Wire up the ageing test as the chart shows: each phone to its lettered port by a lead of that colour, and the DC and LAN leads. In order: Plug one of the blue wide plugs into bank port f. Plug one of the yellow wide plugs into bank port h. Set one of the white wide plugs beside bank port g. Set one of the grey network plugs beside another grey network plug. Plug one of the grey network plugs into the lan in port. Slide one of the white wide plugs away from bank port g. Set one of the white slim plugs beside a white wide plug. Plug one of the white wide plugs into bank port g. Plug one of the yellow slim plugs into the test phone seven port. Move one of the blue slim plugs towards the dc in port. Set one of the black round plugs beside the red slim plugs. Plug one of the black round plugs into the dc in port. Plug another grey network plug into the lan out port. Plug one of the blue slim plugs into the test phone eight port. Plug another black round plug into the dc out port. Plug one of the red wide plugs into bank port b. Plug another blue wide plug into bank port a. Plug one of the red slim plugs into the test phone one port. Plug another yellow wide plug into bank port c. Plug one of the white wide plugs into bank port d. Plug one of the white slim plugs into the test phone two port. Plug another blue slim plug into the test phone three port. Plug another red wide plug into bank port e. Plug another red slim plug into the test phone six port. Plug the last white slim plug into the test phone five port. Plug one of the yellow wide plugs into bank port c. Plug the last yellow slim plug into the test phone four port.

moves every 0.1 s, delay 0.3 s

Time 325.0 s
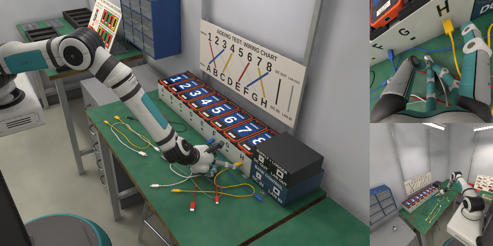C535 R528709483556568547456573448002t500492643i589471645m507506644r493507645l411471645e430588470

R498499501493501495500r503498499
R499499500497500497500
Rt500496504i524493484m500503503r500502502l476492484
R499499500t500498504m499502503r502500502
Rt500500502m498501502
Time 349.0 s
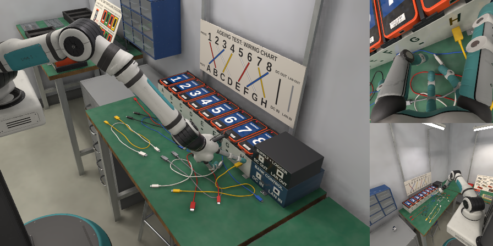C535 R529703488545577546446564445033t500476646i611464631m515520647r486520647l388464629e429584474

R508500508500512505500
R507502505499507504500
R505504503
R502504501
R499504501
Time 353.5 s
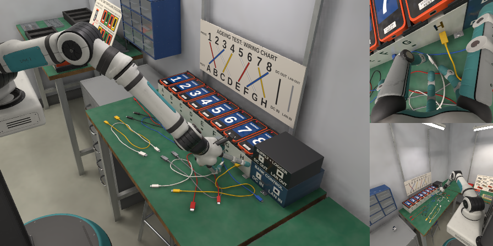C535 R530701481545577545446564445033t500476646i611464631m514520647r486520647l388464629e429585470

R457500518491503514500i503499497
R456502519490503514500
R456502519489503514500
R457502520489502513500
R457502520488501512500
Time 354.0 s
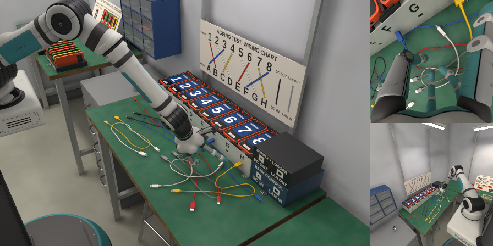C535 R510698486530590533432544441033t500475646i611464631m515520647r486520647l388464629e423570477

R457503519488501512500t500501501i501499498m499499500r500499500
R459503518488501511500t500502499m498498499r501498499l500500501
R462502516488500510500t500505498i499500501m496495498r503495498l503501503
R471501513491500507500t500500501i504499496m500499500r501500500l500499500
R481501508494500504500t500499501i504499496m501501501l499500499
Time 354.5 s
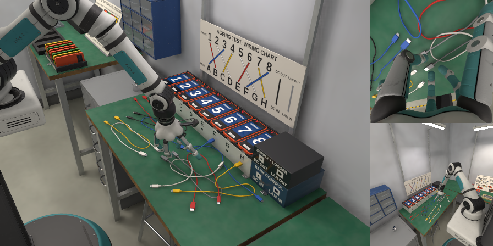C535 R487700496509599512423515438032t500476647i610464631m514520647r486520647l388464629e417560488

R491500503497500503500t500498501m502502501r499502501
Ri504499496
Ri504499496
hold
hold
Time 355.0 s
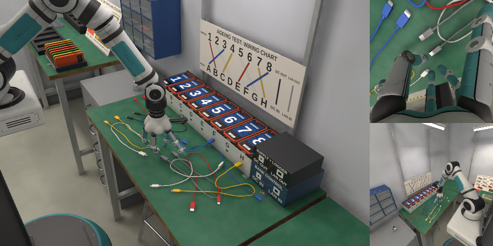C535 R476701501500600500422500437030t500477647i610464632m514518647r487519646l387464629e415557496

hold
R501502498500499499500
R504505496500497500500
R508509494500495500500
R511513492500493500500
R510514492500494500500
R506514494500496500500
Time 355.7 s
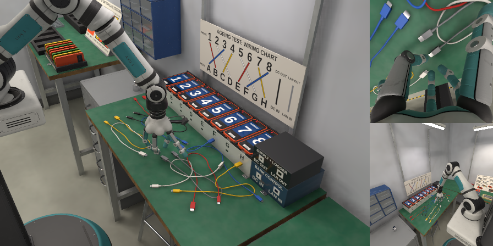C535 R477702500500600500424500435030t500477646i610464632m514519647r487519646l387464629e416558496

R503513497
R501510499500499499500
R499507500
R499504500
hold
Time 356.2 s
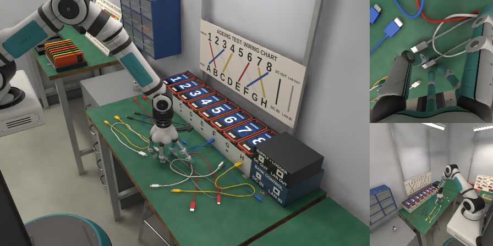C535 R482710497500600500430499429030t500477646i610464632m514519647r487519646l387464629e421565494

hold
Rt500501500i503499497m499499500r500499500
Rt500504500m497496500r502496500
hold
Rt500504500m497496500r503496500
Rt500504500m497496500r503496500
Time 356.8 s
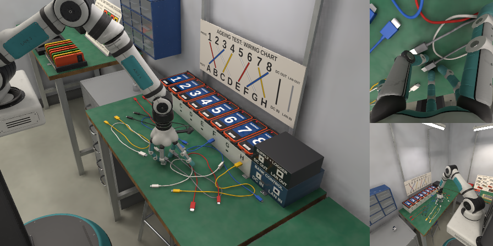C535 R482712497500600500430500429030t500477646i610464632m513519646r487519646l387464629e422567494

Rt500504500m497496500
Rt500504500m497496500r503496500
Rt500504500m497496500r503496500
Rt500499500m500499500r503496500
Rt500504498i502499498m498496498r502497498l501500501
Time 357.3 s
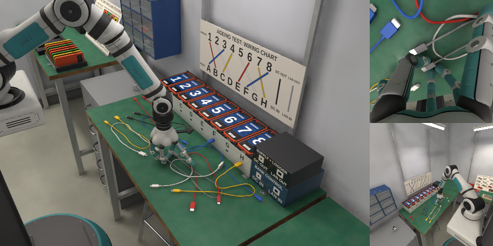C535 R482712497500600500430500429016t500484646i610464631m509513647r490513647l387464629e422567494

R499502500t500512493i499500500m494491494r506492494l504501504
Rt500519488i496501503m490487490r509488490l506502505
R498501499t500519488i494502505m491487490r509487490l506502505
Ri495502504r508487491l506502505
Ri497501502l506502505
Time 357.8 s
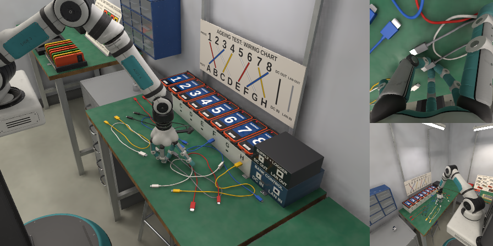C535 R482712497500600500430500429011t500486646i609465633m508511646r493511646l389464631e422567494

Rm492487491r507487491l506502505
Rl506502504
Ri502499499l506502504
R497497501500502500500m491487491r509487491
R495494504500505500500l505501503
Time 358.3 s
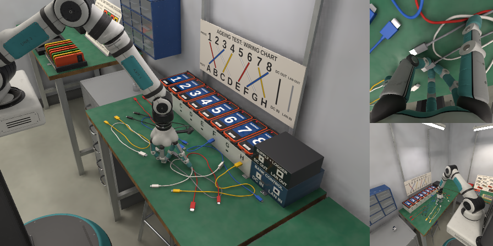C535 R482712497500600500430500429010t500486646i598468642m507510646r493510646l398467638e422567494

R491489511500506500500
R486486518500504500500
R481486525500501500500
R477487530500497500500
R475487532500495500500
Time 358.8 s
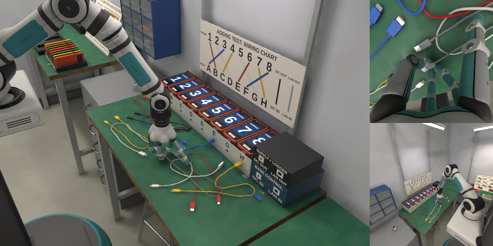C535 R479709500500600500425500433010t500486646i600467640m507511646r493511646l405469643e420564495

R475487532500495501500
R476485532500494501500
R477483531501493500500
R477481530501493500500
R478480530500493501500
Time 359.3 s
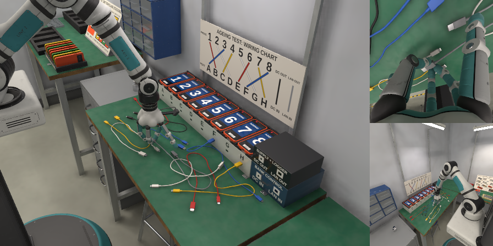C535 R467702517500600499430500429010t500486646i600467640m507511646r493511646l406469643e412556504

R479480529500493501500
R480482527501493500500
R485487520501495500500
R490491513500497501500
R495495506500498501500
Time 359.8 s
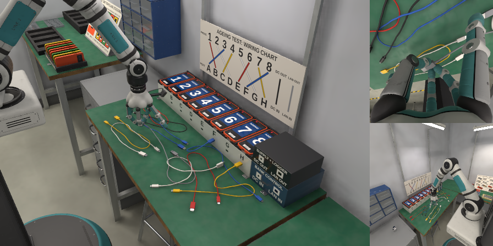C535 R455693533500600499440500420010t500486646i600467640m507511646r493511646l406469643e401547511

hold
hold
hold
hold
hold
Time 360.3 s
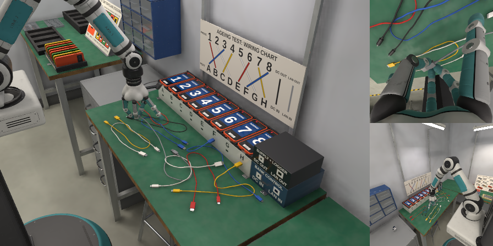C535 R452689539500600500444500417010t500486646i600467640m507511646r493511646l406469643e397545513

R501500498
hold
R500499498
hold
hold
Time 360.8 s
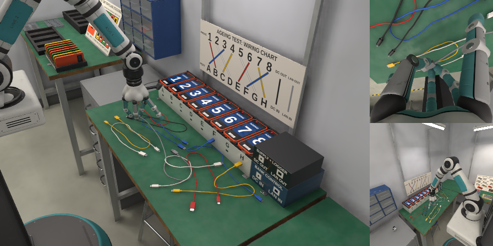C535 R452690538500600500444500417010t500486646i600467640m507511646r493511646l406469643e397545513

R497499504500499499500
R494497510500497499500
R489495519500495500500
R485494527500494500500
R483493531500493500500
R482493533501492500500
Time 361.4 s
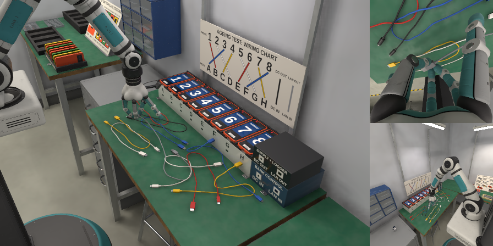C535 R451689540501600500445500416010t500486646i600467640m507511646r493511646l406469643e396544514

R482493534501491500500
R481493533500491501500
R482493531500492501500
R484494529501493500500
R488495521501495500500
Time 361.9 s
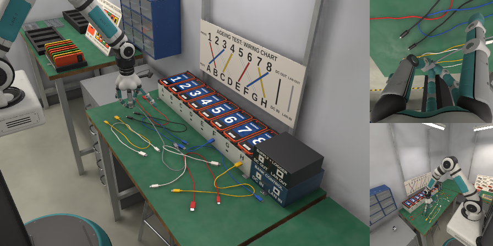C535 R442686557501600500457500410010t500486646i600467640m507511646r493511646l406469643e390543521

R492496513500497500500
R496498505500498500500
R499499501
R500499499501500501500
hold
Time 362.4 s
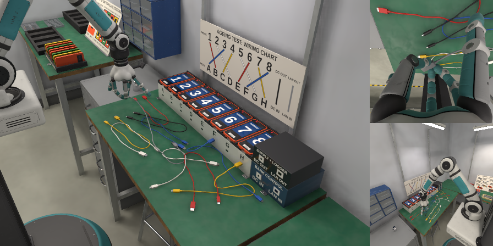C535 R435683571501600499468500405010t500486646i600467640m507511646r493511646l406469643e386543526

hold
R502493496500499500500
R504485492500498500500
R506475487500496500500
R509467483500495500500
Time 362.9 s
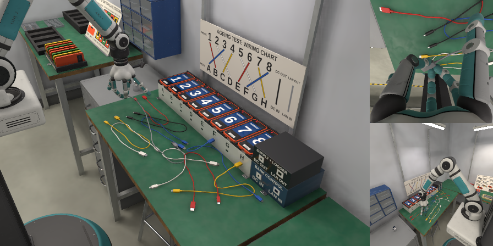C535 R435683572500600500469500405010t500486646i600467640m507511646r493511646l406469643e386543526

R511462481500494500500
R511461480500494500500
R511460480500494500500
R512461480500494500500
R513462479500493500500
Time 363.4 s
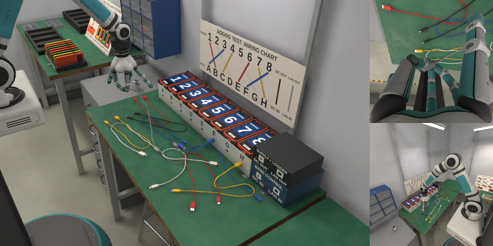C535 R439670565500600500476500403010t500486646i600467640m507511646r493511646l406469643e381537518

R514464477499493500500
R516466476499493500500
R518467475500493500500
R518468474500493500500
R518467474500493500500
